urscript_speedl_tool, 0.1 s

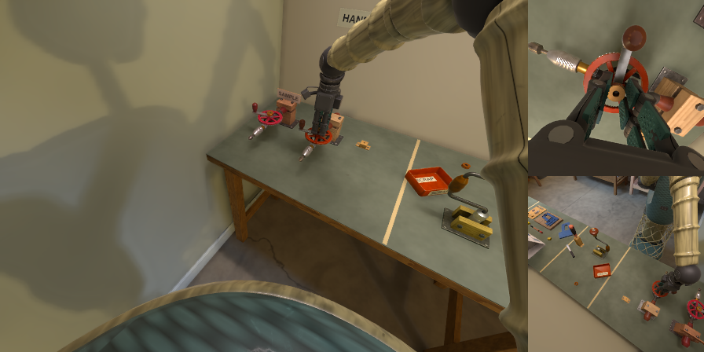R 207 480 692, 0 100 0, 45 0 89, 22. Base. Camera 1389, 0 73 68, 100 0 0

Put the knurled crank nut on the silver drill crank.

speedl(in_tool([0.000, 0.000, 0.000, 0.00, -0.01, 1.71]), a=5)
rq_move(216)
set_base([0.000, 0.000, 0.00])
